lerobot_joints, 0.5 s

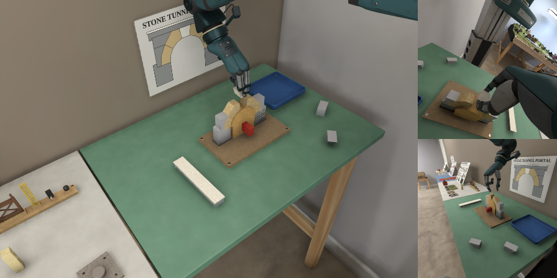R joints 37 82 37 98 -164, 487 -349 156, -12 -12 -99, -65 76 -1, 13, tips 15 26 124, 15 65 126, 6 44 69. Torso joints 869. Base. Camera 360 356 655, 22 -69 -69, -97 -25 -5
{"j1.pos": 36.8, "j2.pos": 82.4, "j3.pos": 36.5, "j4.pos": 98.4, "j5.pos": -163.6, "grip.pos": 14, "thumb_x.pos": 15.0, "thumb_y.pos": 26.0, "thumb_z.pos": 124.4, "index_x.pos": 15.1, "index_y.pos": 65.3, "index_z.pos": 125.9, "middle_x.pos": 6.0, "middle_y.pos": 43.8, "middle_z.pos": 68.6, "t1.pos": 868.9, "forward.pos": 0.0, "left.pos": 0.0, "turn_left.pos": 0.0}

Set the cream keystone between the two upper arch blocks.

{"j1.pos": 36.7, "j2.pos": 84.2, "j3.pos": 34.6, "j4.pos": 99.1, "j5.pos": -164.0, "grip.pos": 0, "thumb_x.pos": 15.4, "thumb_y.pos": 31.5, "thumb_z.pos": 123.4, "index_x.pos": 15.6, "index_y.pos": 60.0, "index_z.pos": 124.7, "middle_x.pos": 5.9, "middle_y.pos": 43.7, "middle_z.pos": 68.9, "t1.pos": 868.9, "forward.pos": 0.2, "left.pos": 0.0, "turn_left.pos": 0.0}
